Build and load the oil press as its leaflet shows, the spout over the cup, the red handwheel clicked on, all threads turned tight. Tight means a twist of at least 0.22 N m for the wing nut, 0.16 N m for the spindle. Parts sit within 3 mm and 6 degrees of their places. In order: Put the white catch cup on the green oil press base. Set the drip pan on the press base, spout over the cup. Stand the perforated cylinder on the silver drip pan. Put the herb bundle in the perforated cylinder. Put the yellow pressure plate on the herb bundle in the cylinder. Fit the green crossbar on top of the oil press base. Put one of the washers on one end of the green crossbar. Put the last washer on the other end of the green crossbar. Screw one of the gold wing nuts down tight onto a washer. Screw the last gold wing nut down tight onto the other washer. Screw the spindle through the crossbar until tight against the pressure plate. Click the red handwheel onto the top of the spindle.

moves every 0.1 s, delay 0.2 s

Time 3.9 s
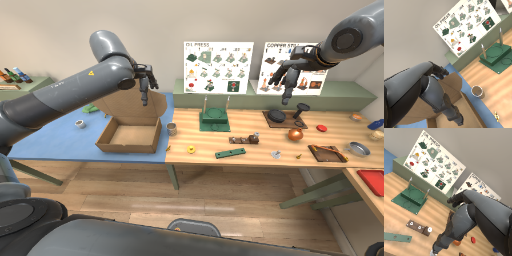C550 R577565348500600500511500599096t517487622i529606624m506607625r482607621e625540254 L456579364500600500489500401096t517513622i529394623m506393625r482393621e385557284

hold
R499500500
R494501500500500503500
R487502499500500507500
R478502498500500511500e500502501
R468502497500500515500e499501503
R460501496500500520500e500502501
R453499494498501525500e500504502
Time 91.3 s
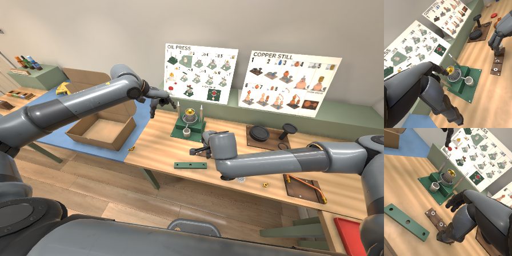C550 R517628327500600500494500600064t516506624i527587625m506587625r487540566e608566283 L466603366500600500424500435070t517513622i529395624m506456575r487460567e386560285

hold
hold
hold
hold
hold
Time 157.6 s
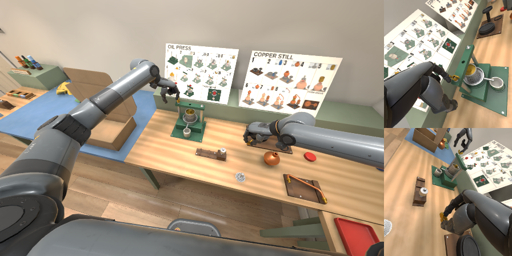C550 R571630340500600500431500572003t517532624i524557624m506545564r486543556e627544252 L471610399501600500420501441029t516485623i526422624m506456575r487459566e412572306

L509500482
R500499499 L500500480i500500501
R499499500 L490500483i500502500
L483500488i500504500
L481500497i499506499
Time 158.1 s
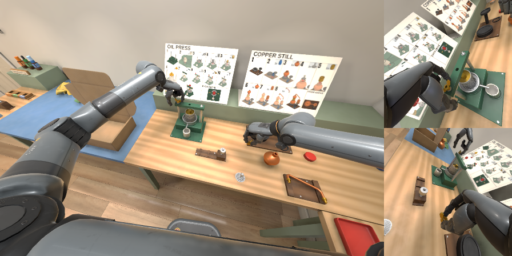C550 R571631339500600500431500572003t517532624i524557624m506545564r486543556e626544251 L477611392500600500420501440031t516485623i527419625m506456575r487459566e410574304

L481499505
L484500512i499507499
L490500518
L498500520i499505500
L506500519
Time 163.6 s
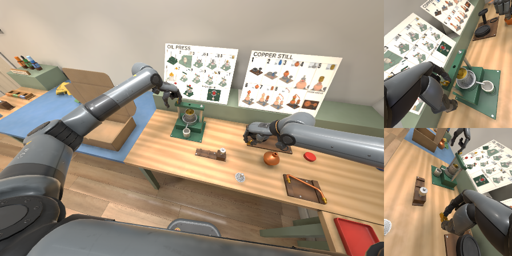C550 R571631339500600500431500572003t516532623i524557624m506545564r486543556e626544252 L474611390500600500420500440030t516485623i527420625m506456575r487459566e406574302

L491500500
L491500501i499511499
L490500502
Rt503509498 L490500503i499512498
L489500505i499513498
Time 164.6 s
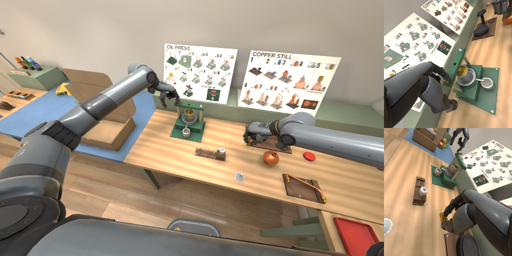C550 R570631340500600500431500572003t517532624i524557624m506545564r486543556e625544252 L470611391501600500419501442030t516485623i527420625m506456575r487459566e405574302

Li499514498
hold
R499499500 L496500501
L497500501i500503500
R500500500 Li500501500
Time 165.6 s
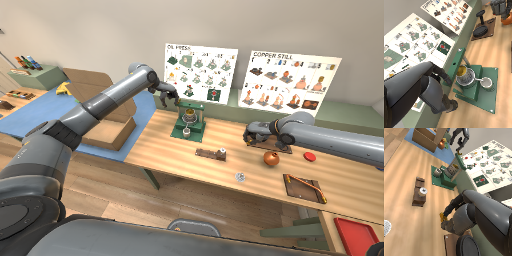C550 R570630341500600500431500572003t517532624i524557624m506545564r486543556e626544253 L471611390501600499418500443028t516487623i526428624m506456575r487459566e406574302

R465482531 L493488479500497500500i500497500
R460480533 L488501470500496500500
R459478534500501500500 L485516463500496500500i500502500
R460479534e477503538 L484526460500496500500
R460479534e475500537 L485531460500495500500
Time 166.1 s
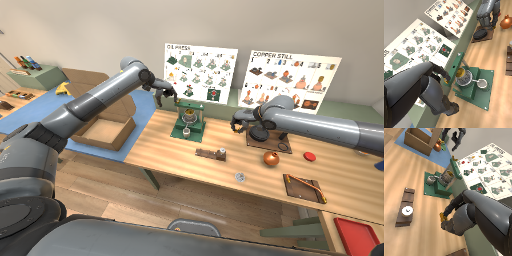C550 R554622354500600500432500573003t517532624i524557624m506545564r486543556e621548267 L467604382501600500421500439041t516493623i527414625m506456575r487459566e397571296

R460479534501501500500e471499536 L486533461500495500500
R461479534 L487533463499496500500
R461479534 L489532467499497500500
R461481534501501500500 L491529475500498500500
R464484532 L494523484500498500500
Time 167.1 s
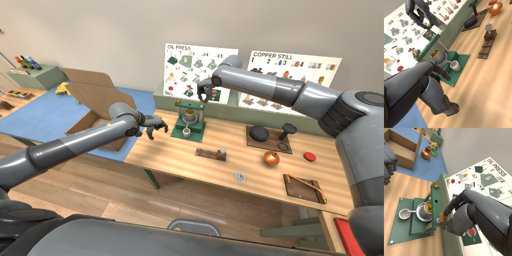C550 R515604388500600500433500575003t517532624i524557624m506545564r486543556e587550300 L457631353500600501428501430041t516493623i527415625m506456575r487459566e381574268

hold
hold
hold
R501502499
R502503498
R502505498
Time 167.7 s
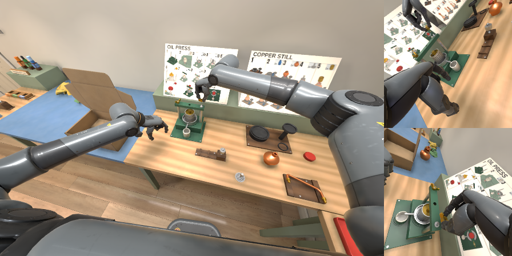C550 R513604390500600500433500575003t517532624i524557624m506545564r486543556e585550301 L457632353500600500428500430041t516493623i527415625m506456575r487459566e381574268

R501505499
R500505500e499498501
R499505500 Le499496501
R500505500
R500506500
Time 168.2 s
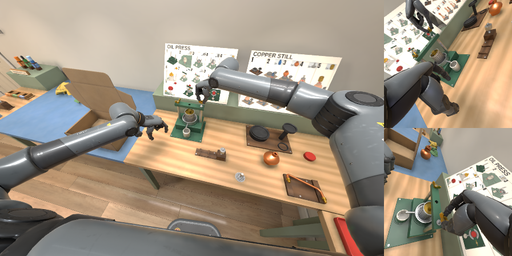C550 R514606389500600500433500575003t517532624i524557624m506545564r486543556e585550301 L457631353500600500428500430041t516493623i527415625m506456575r487459566e381574269

R501506500
R500505500
R500505500
R500505500
R500505499
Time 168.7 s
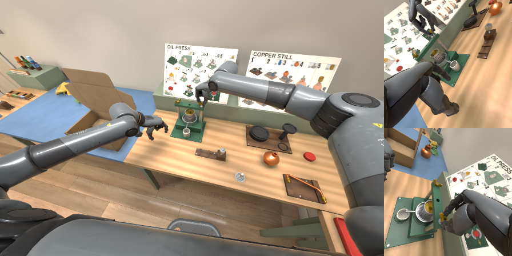C550 R514610389500600500433500575003t517532624i524557624m506545564r486543556e585551301 L457632353500600500428500430041t516493623i527415625m506456575r487459566e381573269

R500506499
hold
hold
R500500499
hold
hold
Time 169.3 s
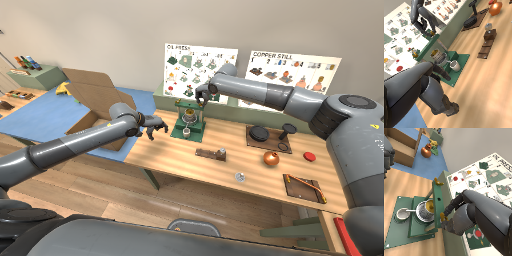C550 R514612389500600500434500575003t517532624i524557624m506545564r486543556e585552301 L457632353500600500428500430041t516493623i527415625m506456575r487459566e381573269

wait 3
R504498504t502505499i500495498
R509497508t500501500i500499500
R512497507t499499500i500501500
R514497503500501500500t499498500i500501500
R517498495t499496500i500502500
R519498487t500496500i500504500m500500501r500499501
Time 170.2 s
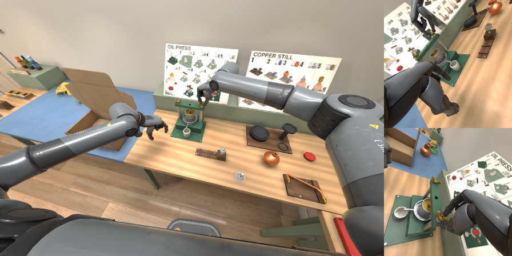C550 R516611391500600500433500575003t518532624i525558625m506545564r486543556e585552301 L457632353500600500428501430041t516493623i527415625m506456575r487459566e381573269

R517499481t500492500i501508500m500499505r500499505
R512500479t500487500i501514499m500498507r500499505
R503500479t500488500i501515498m500499508r500499505
R494499481i501511498m500500506r500499505
R485499487t500497500i501506499r500499505
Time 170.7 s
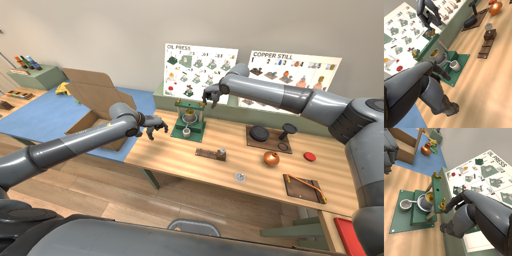C550 R524611386500600500434500575015t517525624i526569626m506544567r487542559e595552296 L457632353500600500428500430041t516493623i527415625m506456575r487459566e381573269

R479499494m500500502r500499504e492496506
R478500503i500502500
R481500511i500501501 L498500500
R489500517i500501501
R498500520i500500501
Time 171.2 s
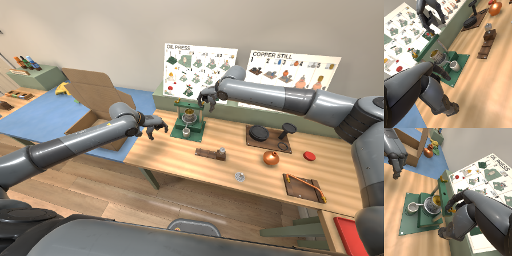C550 R518610380500600500434500575030t517515624i527580624m506544574r487540566e594550296 L457631353500600500428500430041t516493623i527415625m506456575r487459566e381573269

R509500518 L501500500
R516500513i500500501 L502500500
R519500506i500499501
R520500498i500498500
R517500490
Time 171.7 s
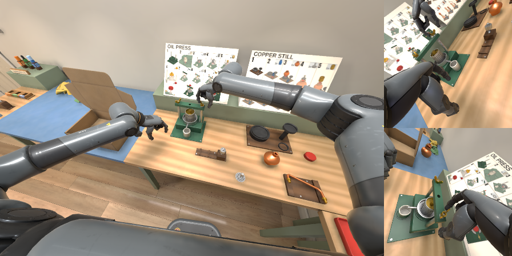C550 R518610388500600500434500575030t517515624i527580625m506543575r487540567e589551299 L457631353500600500428500430041t516493623i527415625m506456575r487459566e381573269

R513501484i499495500
R504501480i499493500
R495500480
R485500485i499493499e500495501
R479500492e493497505
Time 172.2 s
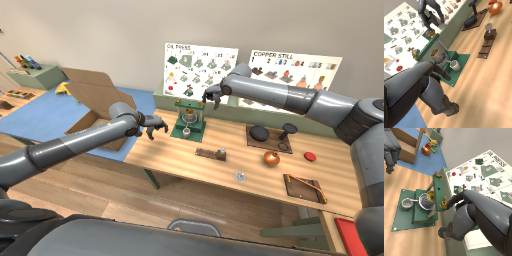C550 R525610383500600501434500575030t517515624i527581626m506543575r487540567e597551294 L457631353500600500428500430041t516493623i527415625m506456575r487459566e381573269

R478500501i500498499
R480501509i500501500 L498500500
R487501515i500503500
R496501518i500505501
R506500518i500507501
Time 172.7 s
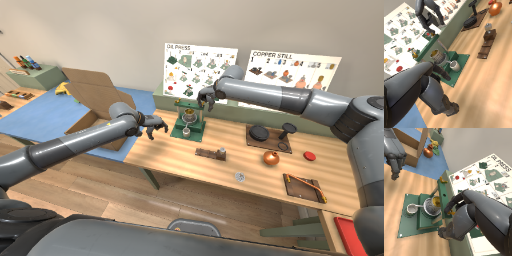C550 R518610381500600500434500575025t517515624i526571624m506543575r487540567e593551297 L457631353500600500428500430041t516493623i527415625m506456575r487459566e381573269

R514500515i501507501 L501500501
R519500508i500506501
R521500500i500503500
R519500490
R514501484
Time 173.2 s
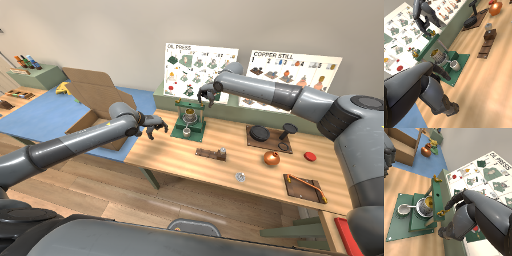C550 R520610389500600500434500575029t517516624i526579625m506543575r487540567e590552299 L457631353500600500428500430041t516493623i527415625m506456575r487459566e381573269

R505501481i499495500e514494492
R497500480i499492500
R486500483i499491500
R480501489i499493499
R478500499
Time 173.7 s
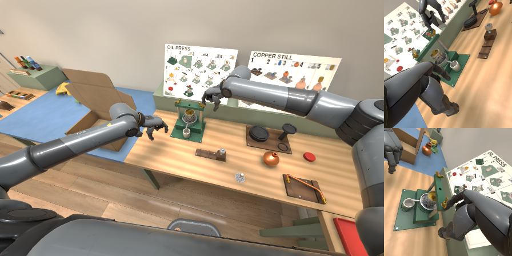C550 R524612382500600501434500575030t517515624i527581625m506543575r487540567e597551294 L457632353500600500428500430041t516493623i527415625m506456575r487459566e381574269

R480501508
R486501515 L499500500
R494501518i500504501 L499500500
R504500518i500506501
R513500515i500506501 L501500501
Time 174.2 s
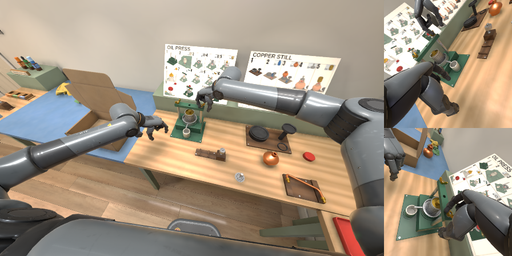C550 R516612382500600500434500575025t517515624i526571624m506543575r487540567e591552298 L457632353500600500428500430041t516493623i527415625m506456575r487459566e381574269

R519500509i500506501
R522501501 L501500500
R520501492
R515500485 L501500500
R507500481i499495500e516494491
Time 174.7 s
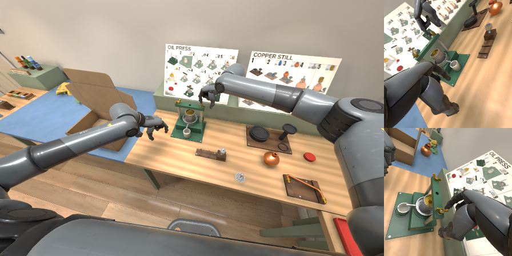C550 R521612389500600500434500575029t517516624i527580625m506543575r487540567e591553298 L457632353500600500428500430041t516493623i527415625m506456575r487459566e381574269

R498501480i499493499
R488501483i499491499 L500499499
R481500488i499493499
R479500496
R480501505
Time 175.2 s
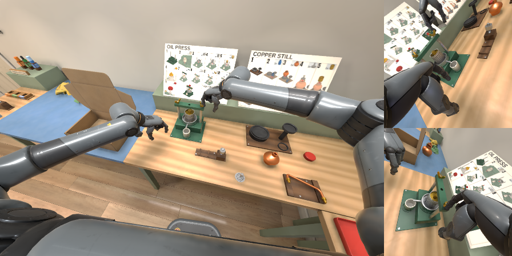C550 R523611381500600500434500576028t517515624i526577625m506543575r487540567e597551294 L457632353500600500428500430041t516493623i527415625m506456575r487459566e381573269

R485501514i500502500 L498501500
R492501518i500504501
R502501518i500506501
R512500516i500507501 L501500501
R518500509
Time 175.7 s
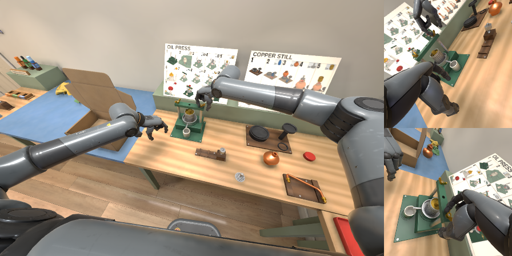C550 R515611385500600500434500575025t517516624i526572624m506543575r487540567e590552299 L457632353500600500428500430041t516493623i527415625m506456575r487459566e381573269

R520500502i500504500
R514500499
R507500499
Ri500497500 L501499500
Ri499495500
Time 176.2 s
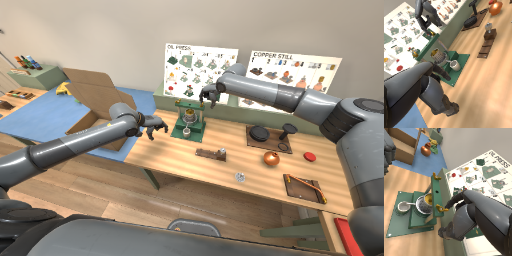C550 R522611388500600500434500575030t517516624i527582625m506543575r487540567e591553298 L457632353500600500428500430041t516493623i527415625m506456575r487459566e381573269

L500500499
R503500498i499494500 L500500499
R505500496i499494500e505496497
R505500495i499494499
R505500495i499493499
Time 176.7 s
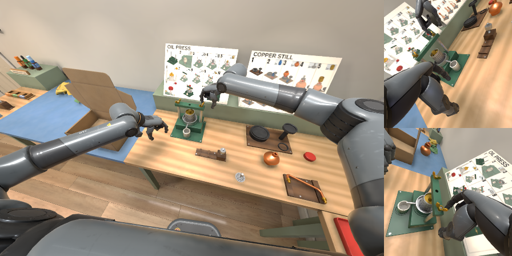C550 R523611388500600500434500575030t517515624i527580625m506543575r487540567e591553298 L457632353500600500428500430041t516493623i527415625m506456575r487459566e381573269

R505500495
R505500494i499493499
R504500494i499492499
R504500493
R503500492i499491499
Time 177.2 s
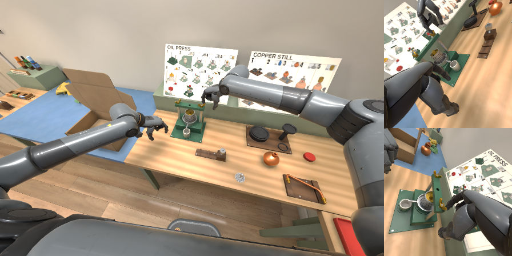C550 R524612386500600500434500575030t517515624i527580625m506543575r487540567e594552296 L457632353500600500428500430041t516493623i527415625m506456575r487459566e381574268

R502500492i499490499
R500500491i499489499
R499500490
R499500490i499488499
R497500490i499487499
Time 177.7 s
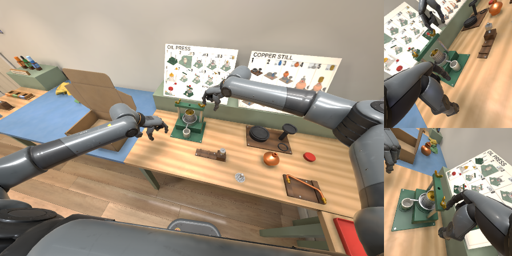C550 R525612383500600501434500576030t517515624i527580625m506543575r487540567e596552294 L457633353500600500428500430041t516493623i527415625m506456575r487459566e381574268

R496501489
R495501489i499485498
R494501488
R492501488i498484498
R500498497500500500500i498484498
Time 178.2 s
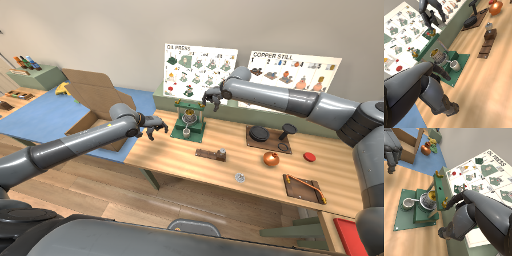C550 R525612382500600501435499576030t517515624i527581625m506543575r487540567e597552293 L457633352500600500428500430041t516493623i527415625m506456575r487459566e381574268

Ri498483498
Ri499490498
R499499499i500506501
Ri501512502
Ri501511502
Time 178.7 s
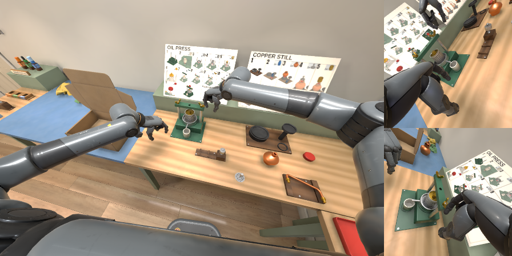C550 R525611382500600501436499577022t517515624i525564623m506543575r487540567e598552295 L457632353500600500428501430041t516493623i527415625m506456575r487459566e381574269

Ri501509501
Ri501509501
Ri501509500
Ri501509500
Ri501510500
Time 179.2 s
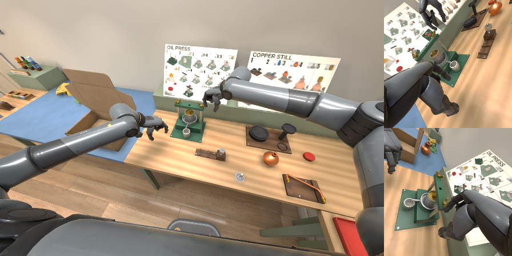C550 R525611382500600501436499577026t517516624i526572625m506543575r487540567e597552294 L457632353500600500428500430041t516493623i527415625m506456575r487459566e381574269

R498498500i501511501 L502500500
R499495499i501511501 L507500499
R503492498i501510501 L516499497
R512491495500501500500i501508500 L527498494500501500500
R524495491500503500500i500503500 L538497491
R538502487500504500500i499495500 L546497490500501500500
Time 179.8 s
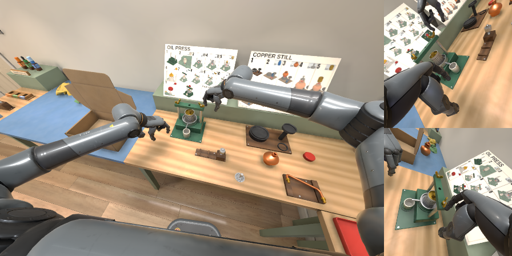C550 R526610381500600501436499577030t517516624i527581625m506543575r487540567e599551293 L460632352500600500428500430041t516493623i527415625m506456575r487459566e382576270

R548508484500505500500i499493500e529496473 L552497490500501500500
R552512482500506501500e528496470 L554496490500502500500
R551514482499506501500e526498469 L552496489500502500500
R550515482499505500500e522497470 L550496489
R550515483500505499500 L550497489500501500500
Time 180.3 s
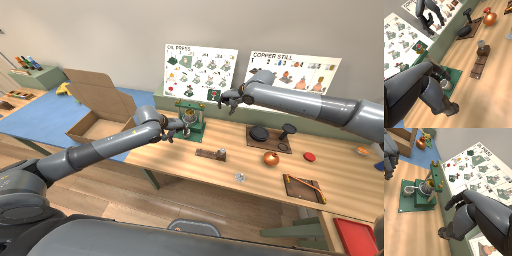C550 R547611374500600502442499582029t517515624i526578625m506543575r487540567e612549281 L485631347500600500426500432041t516493623i527415625m506456575r487459566e393588280

R550515483500506500500 L550497490
R550515483499506500500 L550497490500501500500
R551514483499505500500 L551496490500502500500
R550514483500505500500 L550497489
R551514482500505500500 L548498490
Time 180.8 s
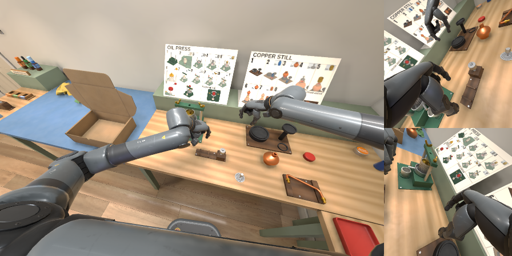C550 R574620365500600501451499587029t517515624i526578625m506543575r487540567e622548265 L513629342500600500425500434041t516493623i527415625m506456575r487459566e412597291

R551514482500505500500 L543500491500501499500
R551514483500506500500e504491483 L534503493
R550514483499506500500e503493485 L522506495501501500500e517501504
R550513483499505499500 L510506498
R550515482499505499500 L503505499
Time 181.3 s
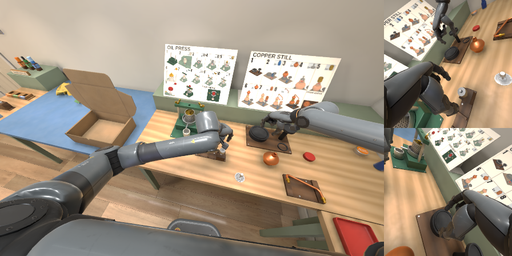C550 R602627355500600501460499592029t517515624i526578625m506543575r487540567e626544252 L537629337500600499424499435041t516493623i527415625m506456575r487459566e433600299

R551514482500506500500
R551514483500506500500
R551514483500506500500 L500500500
R550515482500505500500
R551515482500505499500
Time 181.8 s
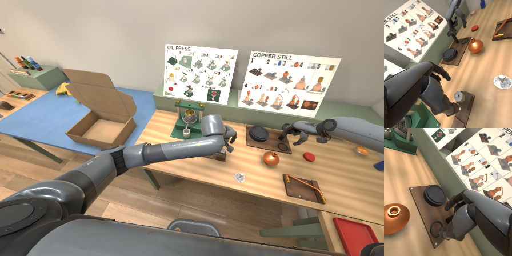C550 R630635346500600501470499595029t517515624i526578625m506543575r487540567e628545246 L540631336500600500423500436041t516493623i527415625m506456575r487459566e435600299

R548514483500505499500
R542512486500505500500e500511506
R534509488499504500500
R523506493
R513504495500501499500
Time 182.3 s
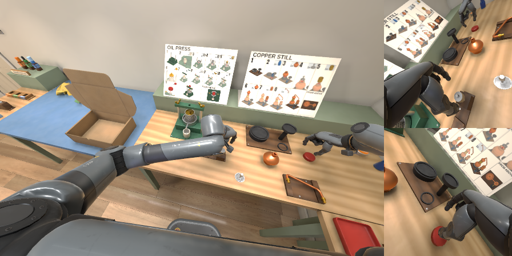C550 R656643337500600501480499598029t517515624i526578625m506543575r487540567e628551246 L540631336500600500423500436041t516493623i527415625m506456575r487459566e435600299

hold
hold
hold
hold
L500504500t501496500i500505500
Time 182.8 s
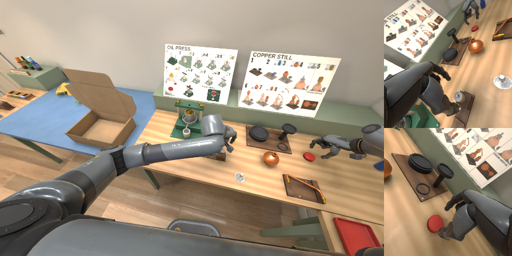C550 R663645335500600500482500598029t517515624i526578625m506543575r487540567e628553247 L540631336500600500424500436041t516493623i527415625m506456575r487459566e435600299

L499510500t500491500i499510500
L499517500t500490500i499512500
L499521501t500490500i499512500
L499522501t500492500i499513500
L500519500t500493500i499513500
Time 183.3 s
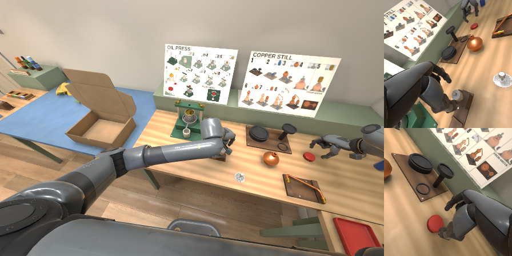C550 R663645335500600500482500598029t517515624i526578625m506543575r487540567e628553247 L540636336500600500424500436027t517484623i526425625m506456575r487459566e435601298

L500515499t500491500i499506500
L500509499t500490500i499504499
L499505500t501497499i500506498m500500499
L499502501499500499500t502494498i499514495m500500497r500500497
Lt502489496i498518493
